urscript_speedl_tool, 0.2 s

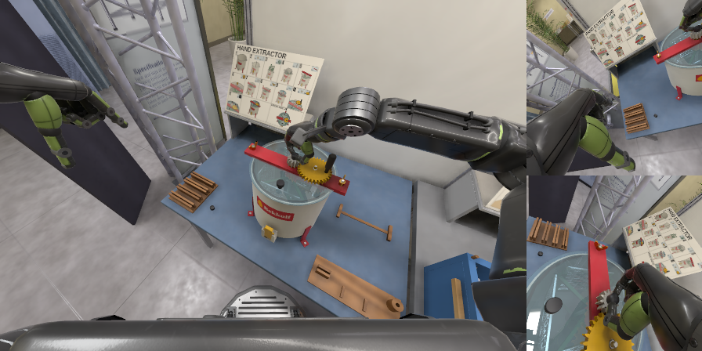R 94 355 365, 0 100 3, -49 -3 87, 6, tips 19 32 106, 18 61 109, 6 45 63, -10 43 56, -22 42 51. L -302 204 257, 0 100 -1, -27 -1 -96, 71, tips 15 12 123, 15 -103 125, 6 -44 74, -10 -40 66, -21 -39 59. Base. Camera 1396, 0 77 64, 100 0 0

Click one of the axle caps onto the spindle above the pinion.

speedl(in_tool([0.000, 0.000, 0.000, 0.00, 0.00, 0.00]), a=5) # right
rq_move(255) # right
set_thumb([-0.006, -0.049, 0.035]) # right
set_index([-0.014, 0.056, 0.050]) # right
set_middle([0.000, 0.000, 0.000]) # right
set_ring([0.000, 0.000, 0.000]) # right
set_little([0.000, 0.000, 0.000]) # right
speedl(in_tool([0.004, -0.027, 0.080, 0.00, 0.01, 0.13]), a=5) # left
rq_move(100) # left
set_thumb([-0.003, -0.057, 0.008]) # left
set_index([-0.001, 0.071, 0.006]) # left
set_middle([0.000, 0.000, 0.000]) # left
set_ring([0.000, 0.000, 0.000]) # left
set_little([0.000, 0.000, 0.000]) # left
set_base([0.000, 0.000, 0.00])
